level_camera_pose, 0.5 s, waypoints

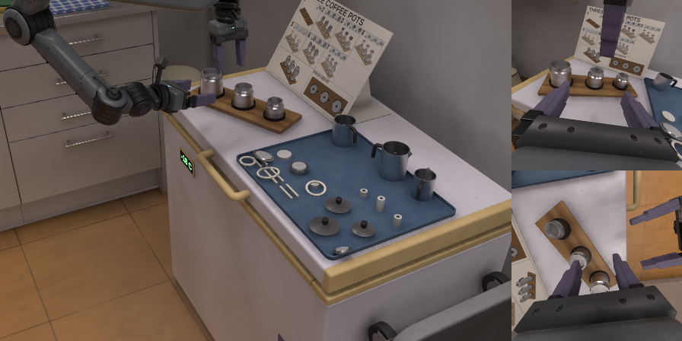R -50 774 1645, 4 100 -7, -85 0 -53, 57. L -132 832 1585, 70 23 68, 70 0 -71, 94. Base. Camera 951, 2 57 82, 100 -3 0
R488694661504600493415500447057 L467708646570523568570500429094 B500500500

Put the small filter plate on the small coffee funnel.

R507699619510598482419497441057
